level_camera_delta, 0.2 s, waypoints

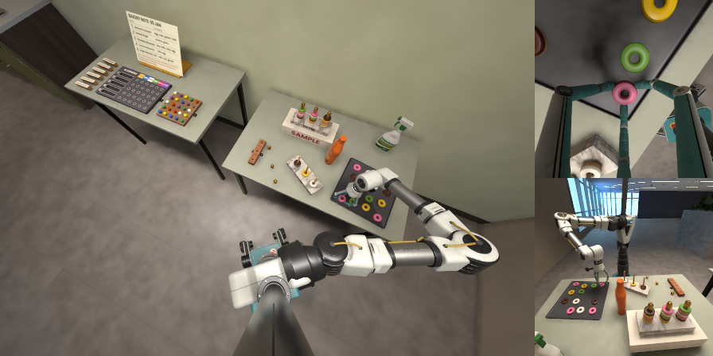R 437 1022 274, 0 100 0, -55 0 -84, 41, tips 0 -25 200, 24 14 200, -24 14 199. Base. Camera 1039, -1 93 37, 100 1 0

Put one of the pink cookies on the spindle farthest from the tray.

R497479503500500500483t500508497i489493496m511494497 B500500500
